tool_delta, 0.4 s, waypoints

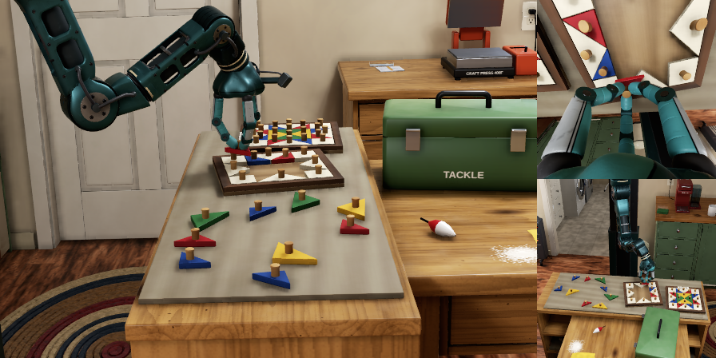R -69 433 1711, 0 100 0, -57 0 -82, 8, tips 0 -12 152, 11 6 152, -11 6 152. Base. Camera 1407, -1 29 96, 100 3 0

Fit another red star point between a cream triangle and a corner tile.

R501500518500500497492t500504498i494496497m506496497 B500500500
